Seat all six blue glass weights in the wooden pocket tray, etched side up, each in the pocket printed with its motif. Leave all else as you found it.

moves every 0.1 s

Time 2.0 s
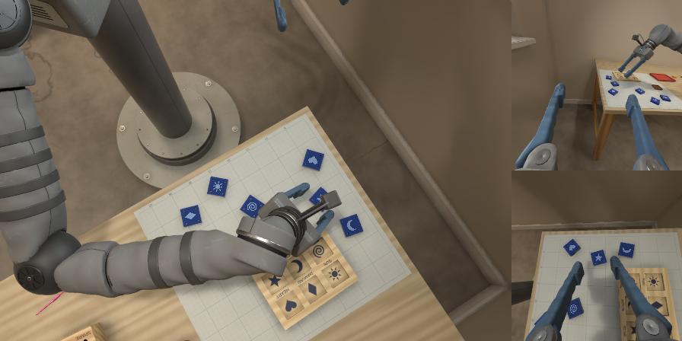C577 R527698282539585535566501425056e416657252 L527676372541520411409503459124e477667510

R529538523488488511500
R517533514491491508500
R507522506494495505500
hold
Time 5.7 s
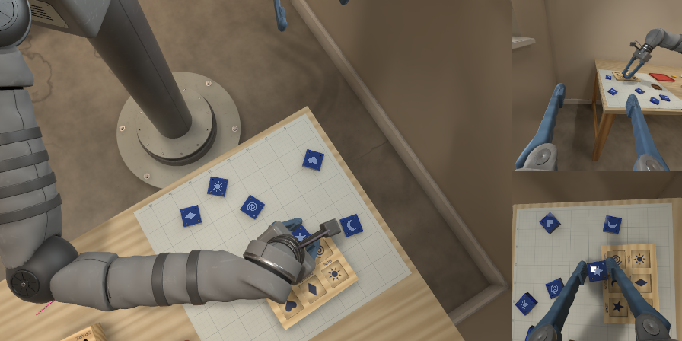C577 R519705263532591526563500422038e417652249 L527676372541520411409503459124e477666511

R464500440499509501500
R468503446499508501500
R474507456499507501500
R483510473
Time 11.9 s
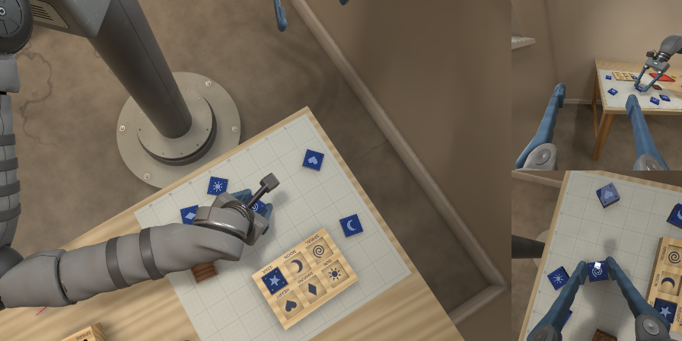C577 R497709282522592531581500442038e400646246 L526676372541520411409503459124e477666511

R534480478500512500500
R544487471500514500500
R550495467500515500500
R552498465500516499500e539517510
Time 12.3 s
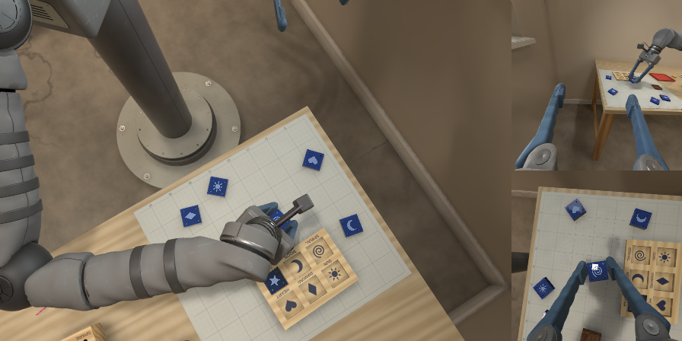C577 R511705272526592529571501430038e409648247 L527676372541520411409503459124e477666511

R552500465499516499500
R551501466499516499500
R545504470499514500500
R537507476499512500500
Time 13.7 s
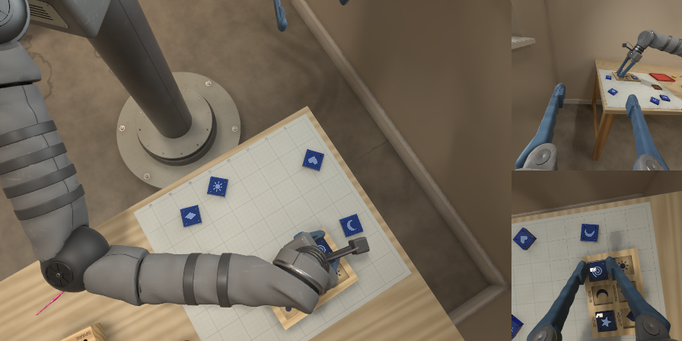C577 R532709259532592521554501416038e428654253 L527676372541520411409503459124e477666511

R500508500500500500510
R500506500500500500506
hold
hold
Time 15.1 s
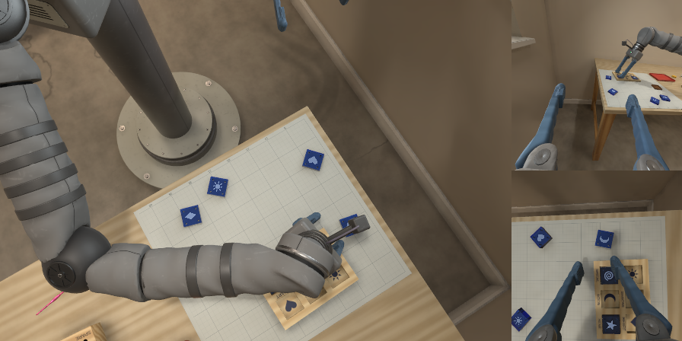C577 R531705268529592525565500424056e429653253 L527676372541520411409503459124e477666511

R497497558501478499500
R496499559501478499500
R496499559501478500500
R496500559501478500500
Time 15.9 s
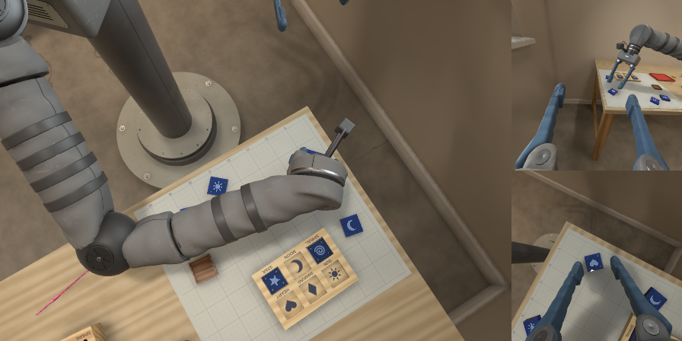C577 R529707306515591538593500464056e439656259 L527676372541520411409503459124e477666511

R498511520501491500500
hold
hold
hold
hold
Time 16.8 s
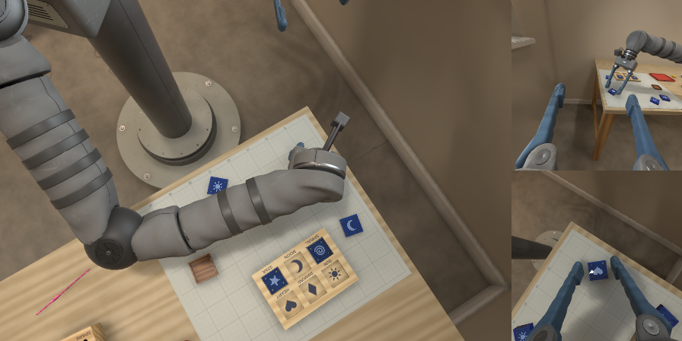C577 R529712310512591539596500471056e441659261 L527676372541520411409503459124e477666511

R500507500
hold
R500501500
R500500500500500500479
hold
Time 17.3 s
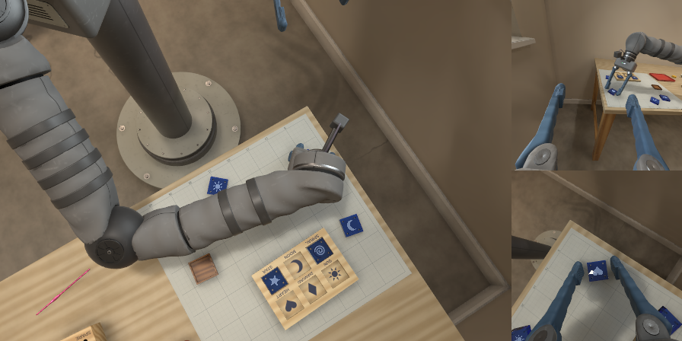C577 R529714310512591539596500471056e441659261 L527676372541520411409503459124e477666511

hold
hold
hold
hold
R500494500500500500496
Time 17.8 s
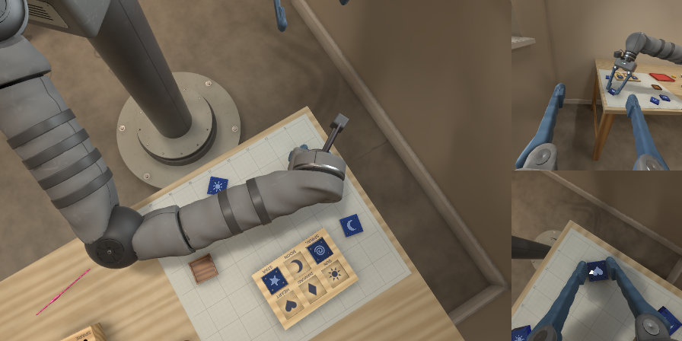C577 R529714310512591539596500471038e441659261 L527676372541520411409503459124e477666511

R500488498500503500500
R499479487500514500500
R497476473500528500500
R494480455500541500500e461501484
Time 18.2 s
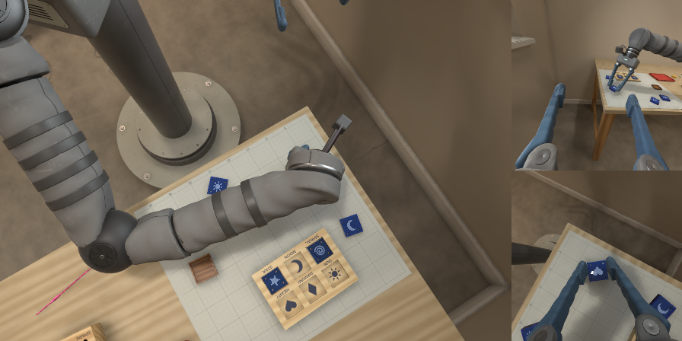C577 R529708306517591537591500458038e438658259 L527676372541520411409503459124e477666511

R491488443500548500500e454504485
R490495435500551500500e453504488
R490499432500551500500e457502490
R490500431500552500500e463501492
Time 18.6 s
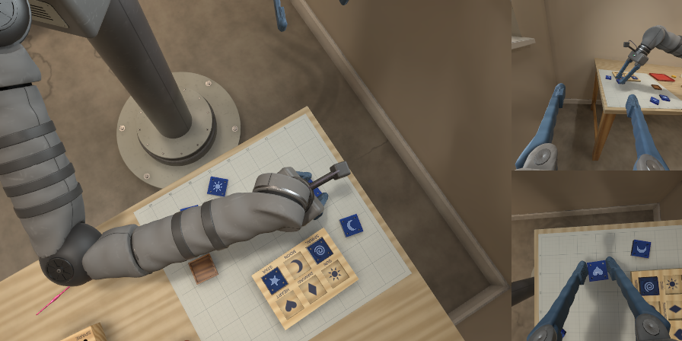C577 R525705286534591523554500416038e422659254 L527676372541520411409503459124e477666511

R489500432499552500500e470500495
R488500431499552500500e476496494
R488500432499552500500e483484489
R487500431499552500500e489476486
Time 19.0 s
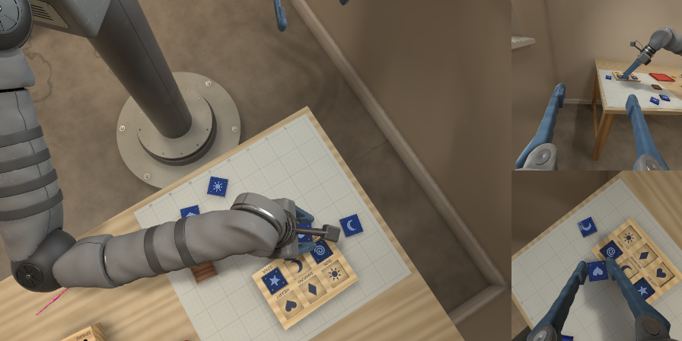C577 R522705263541591499497500400038e413658252 L527676372541520411409503459124e477666511

R487499431500553500500e496469484
R486500432500553500500e503471487
R487501433500552500500e509472489
R488504441499546500500e513477492
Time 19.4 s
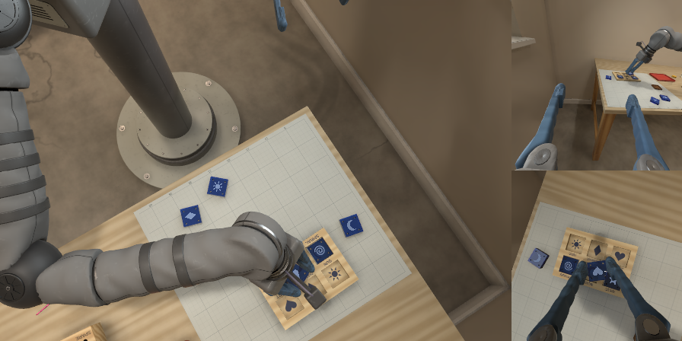C577 R517705241533591476441501419038e413648247 L527676372541520411409503459124e477666511

R489506452499539500500e514482495
R493508470499525500500e511489497
R496508485e507494499
R499506495
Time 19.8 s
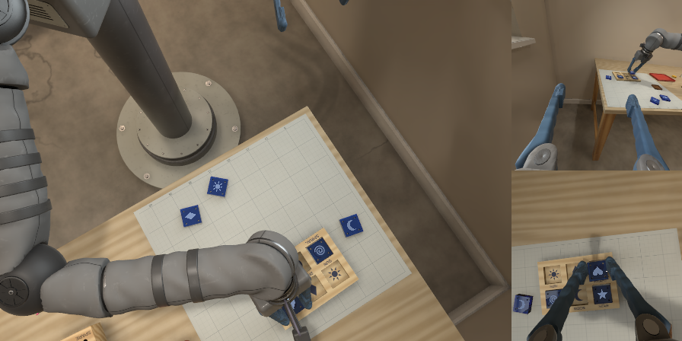C577 R515708228523591466417500445038e417643246 L527676372541520411409503459124e477666511

hold
hold
hold
hold
R500503500
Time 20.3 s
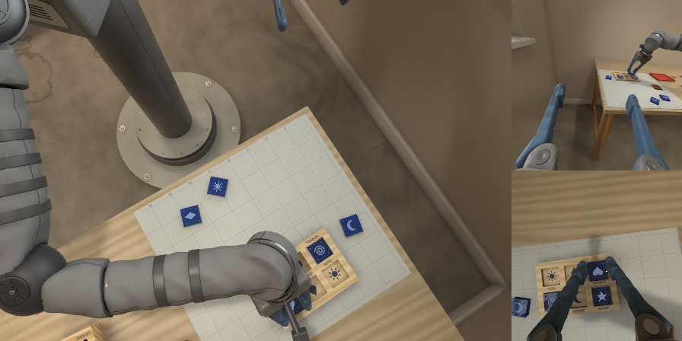C577 R515709228523591465416500445038e417643246 L527676372541520411409503459124e477666511

R500506500
R500508500
R500508500500500500510
R500506500500500500507
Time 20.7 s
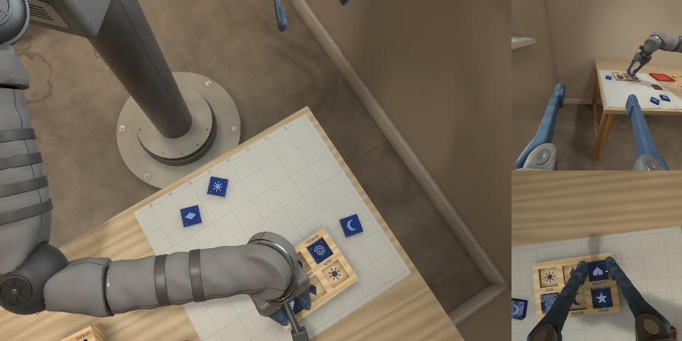C577 R515711228523591465416500445038e417644246 L527676372541520411409503459124e477666511

hold
hold
hold
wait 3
R500494500
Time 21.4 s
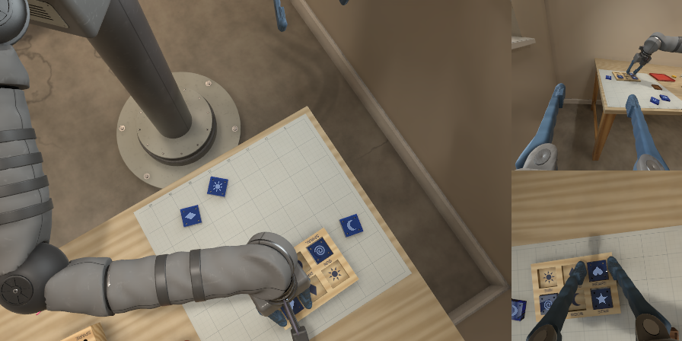C577 R515712228523591465416500445045e417645246 L527676372541520411409503459124e477666511

R499488503500501500511
R491482514501506500500
R482482529501511500500e495484494
R471486544501516501500e494484494
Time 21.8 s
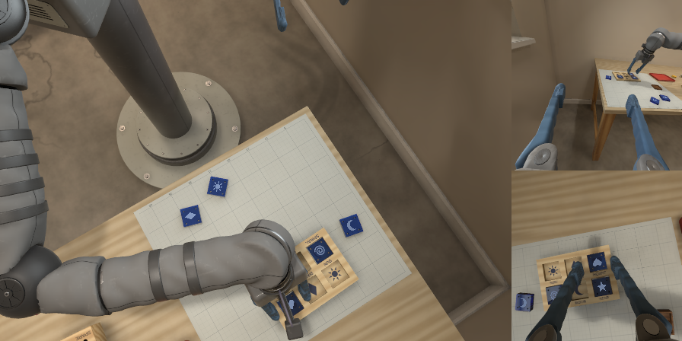C577 R511706233520591464412501452056e416642245 L526676372541520411409503459124e477666511

R465493553501519501500e497481494
R461498558501521501500e502479494
R460500560502521501500e508476495
R460501561502521501500e513476496
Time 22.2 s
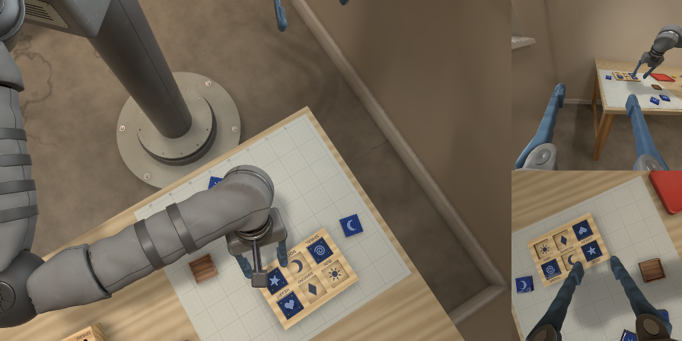C577 R499705252512592462404501473056e415635243 L527676372541520411409503459124e477666511

R459501560502521501500e518479498
R459501560502521501500e522483500
R459500560502521501500e526488503
R460501561502521502500e530494505
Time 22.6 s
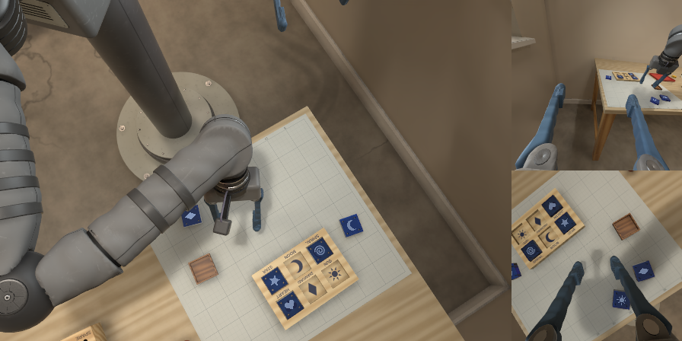C577 R485705272503592461400502496056e421629243 L527676372541520411409503459124e477666511

R461503559502521502500e532499508
R468508549501518502500e529505509
R476513536501514501500e523508508
R486512521501509501500e514507506
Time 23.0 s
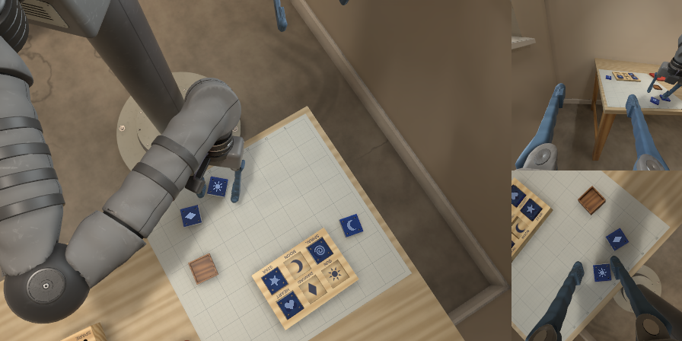C577 R475708288495593463401501516056e431630245 L527676372541520411409503459124e477666511

R493507510
hold
hold
hold
R500507501
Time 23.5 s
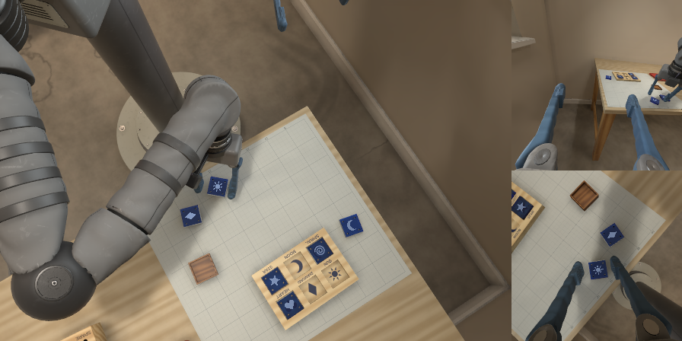C577 R474709289493593463402500519056e432631246 L527676372541520411409503459124e477666511

R500513501
R500515501e504504502
R500512500e503501501
R499507500
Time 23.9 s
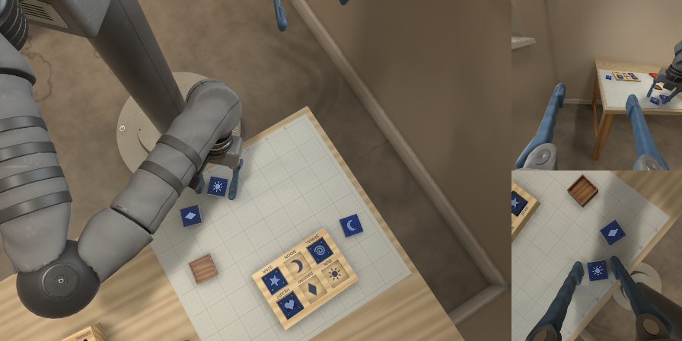C577 R474713290493593463402500519056e433632247 L527676372541520411409503459124e477666511

hold
hold
R500500500500500500479
hold
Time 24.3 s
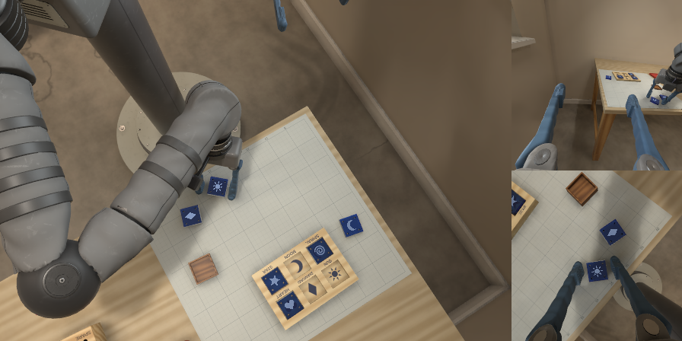C577 R474714290493593463402500519056e433632247 L527676372541520411409503459124e477666511

hold
hold
hold
hold
R500494500500500500495
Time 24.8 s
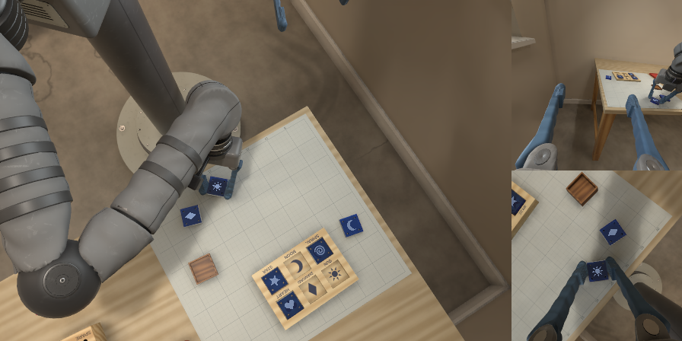C577 R474714290493593463402500519038e433632247 L527676372541520411409503459124e477666511

R502488499e502489498
R511479493500496500500e502479497
R522475485500491500500e501475496
R535480474500486500500
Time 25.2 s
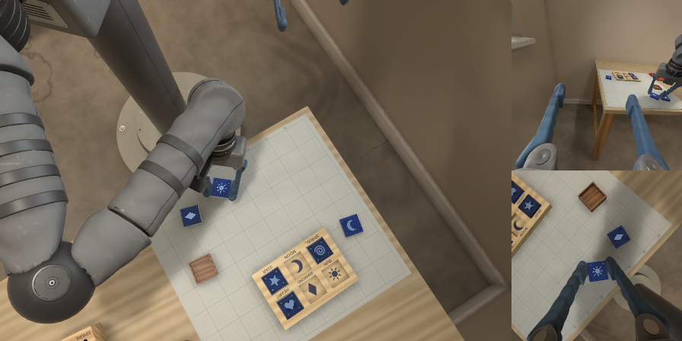C577 R478707287495593463401500513038e433627246 L527676372541520411409503459124e477666511

R545488467500484500500
R551495462500483500500
R553498461500483500500
R554499461499482499500
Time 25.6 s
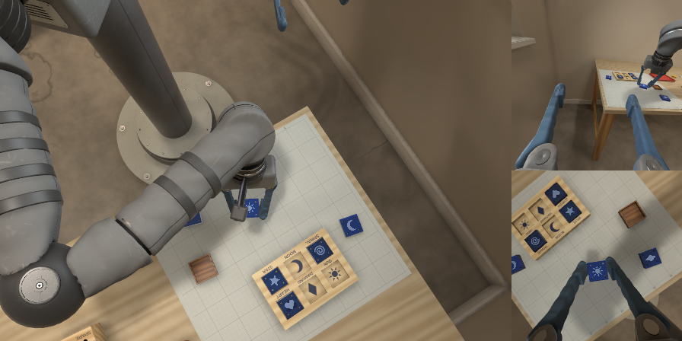C577 R495705275501593463400499494038e433623245 L527676372541520411409503459124e477666511

R554499461499482499500
R554500461500482499500
R554499461500482499500
R554500461500482499500
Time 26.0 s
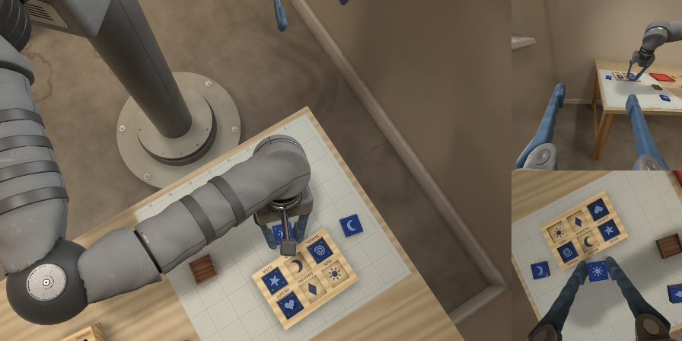C577 R513705262509593465404499473038e436622246 L527676372541520411409503459124e477666511

R553500461500482498500
R553500461500482498500e516500507
R552501462500482499500
R547504467499484499500
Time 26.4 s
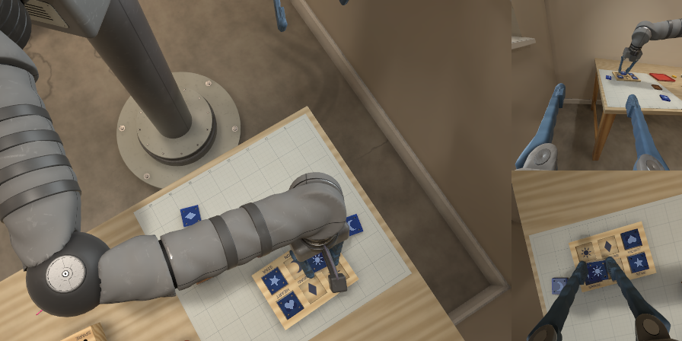C577 R530705249516593468411499454038e441623248 L527676372541520411409503459124e477666511

R539507473499487499500
R524509484499492499500
R512509492
R503507498500498499500
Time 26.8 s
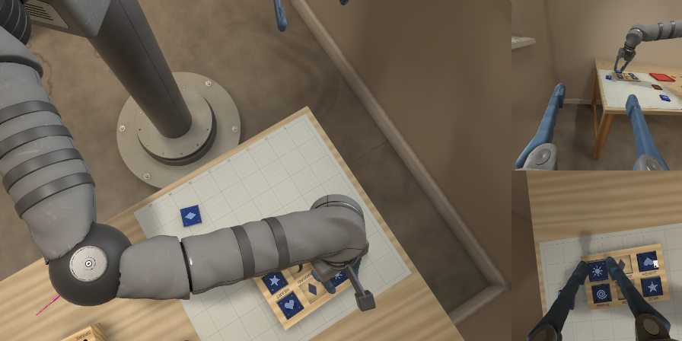C577 R538708243519593468416499446038e446625251 L527676372541520411409503459124e477666511

hold
hold
hold
hold
R501503501
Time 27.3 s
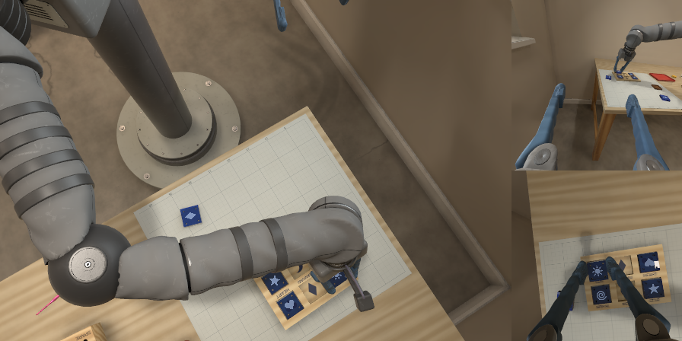C577 R538709243520593469416500446038e446625251 L527676372541520411409503459124e477666511

R501507501
R501509501
R501509500500500500510
R500506500500500500506
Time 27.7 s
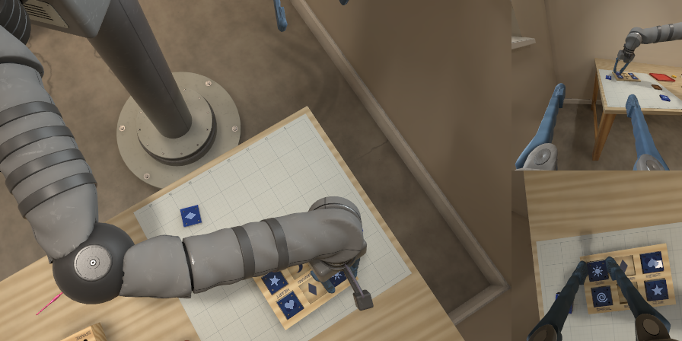C577 R539711243520593469416500446038e447626251 L527676372541520411409503459124e477666511

hold
R500500500
hold
hold
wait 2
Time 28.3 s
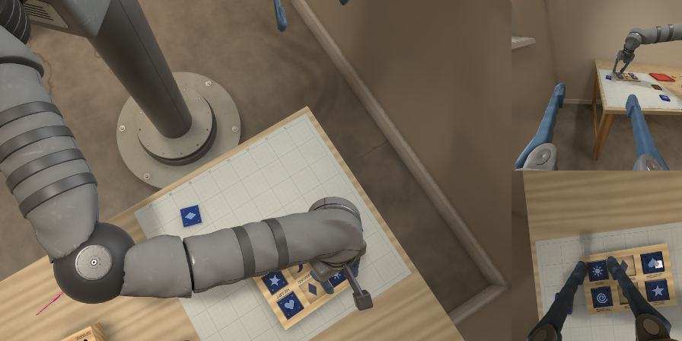C577 R539712243520593469416500446044e447627252 L527676372541520411409503459124e477666511

R500494500
R501488502500501500512
R504483511499504500500
R508483522498507499500
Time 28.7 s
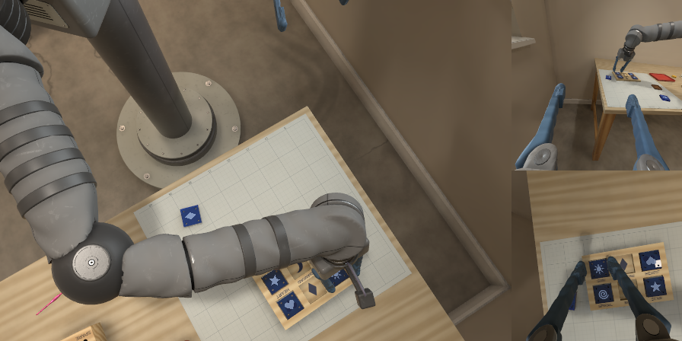C577 R539708245519593468415500448046e447625251 L526676372541520411409503459124e477666511

R513488536498510499500
R517493544497512499500
R518499548497513499500
R518503547497513499500
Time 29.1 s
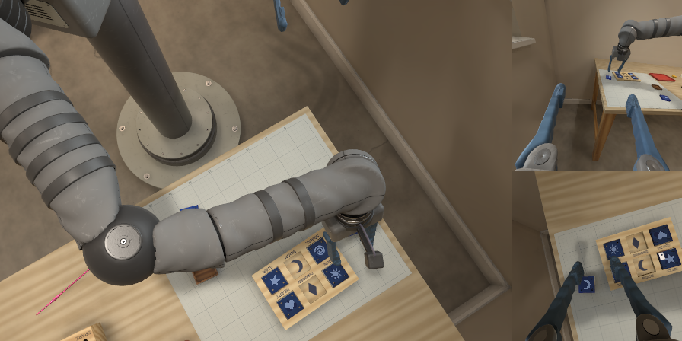C577 R545706259516591463409500460056e456625257 L527676372541520411409503459124e477666511

R514508538497511499500
R510511527498508499500
R505510515499505500500
hold
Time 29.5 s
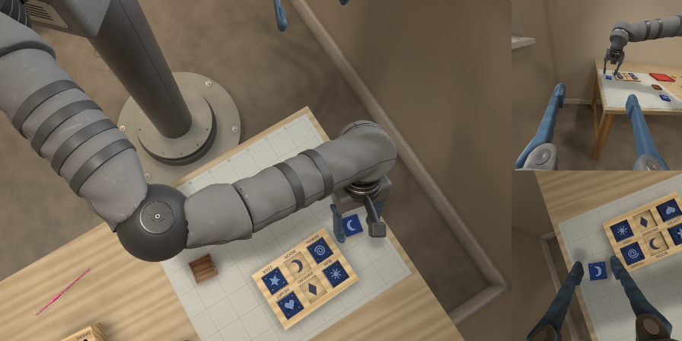C577 R548709268513590459405500468056e464627264 L526676372541520411409503459124e477666511

hold
hold
hold
R500506500
R500512500500500499500
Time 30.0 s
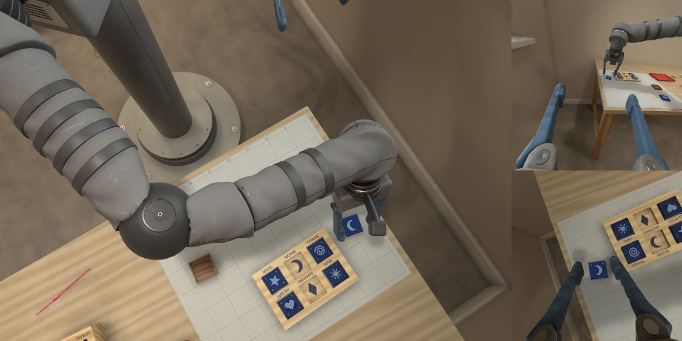C577 R548710268513590459405500469056e465627265 L527676372541520411409503459124e477666511

R500515500
R500512500
R500507501
hold
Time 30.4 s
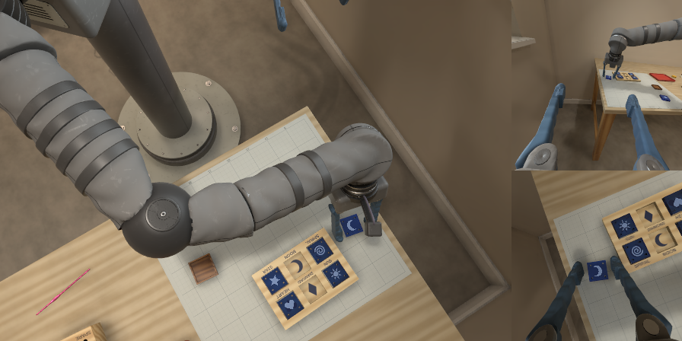C577 R548713268514590459405500469056e465630265 L527676372541520411409503459124e477666511

hold
R500500500500500500479
hold
hold
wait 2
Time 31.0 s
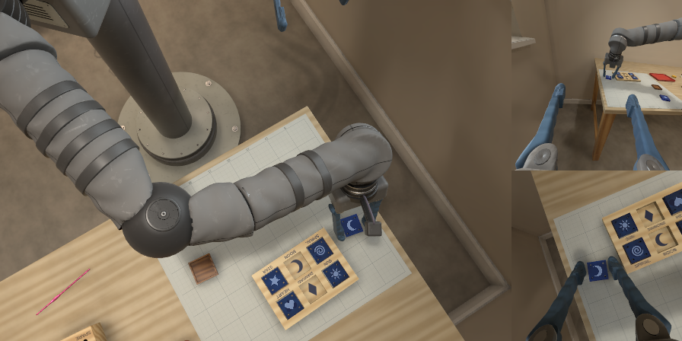C577 R548714268514590459405500469039e465630265 L527676372541520411409503459124e477666511

hold
hold
R500500500500500500496
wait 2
R500494500
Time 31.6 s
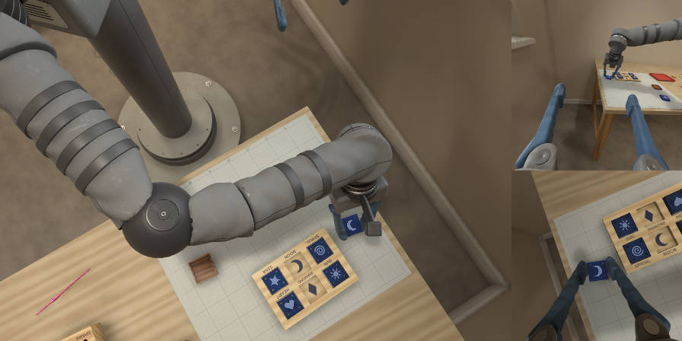C577 R548714268514590459405500469038e465630265 L527676372541520411409503459124e477666511

R498488499
R490479492500497500500
R478476484500493500500
R464480474500490500500
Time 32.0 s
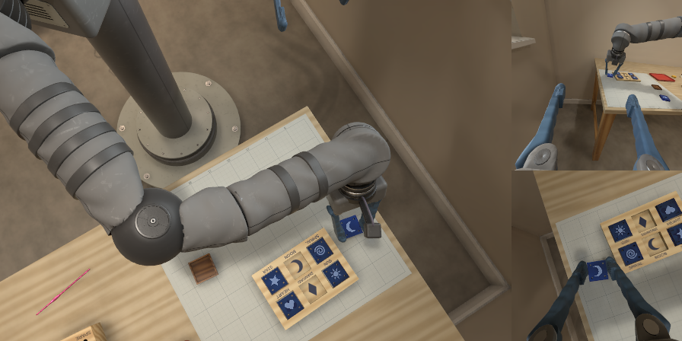C577 R545708266515590460406500466038e461626261 L527676372541520411409503459124e477666511

R454488467500489501500
R448496463500488501500
R447500462500488501500
R452504467501489500500
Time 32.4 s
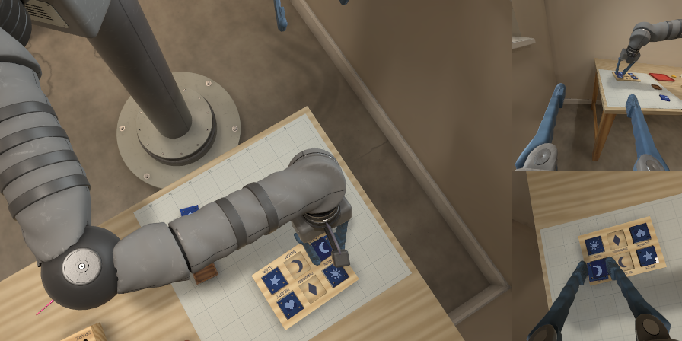C577 R529705255520590462412500453038e442623249 L527676372541520411409503459124e478666511

R461507473501491500500e452495481
R475509483500494500500
R488509491
hold
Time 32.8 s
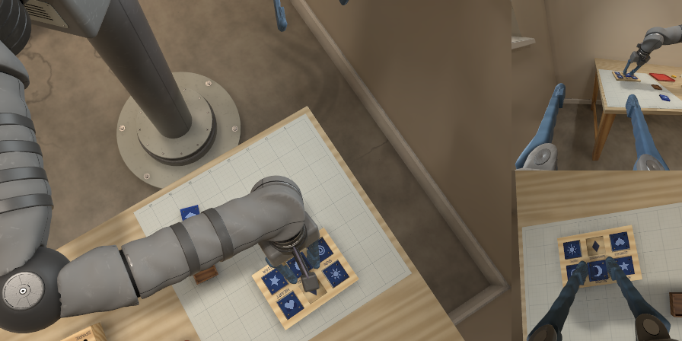C577 R519708248524590464416501446038e429622244 L526676372541520411409503459124e477666511

hold
hold
hold
R500503500
R500506500
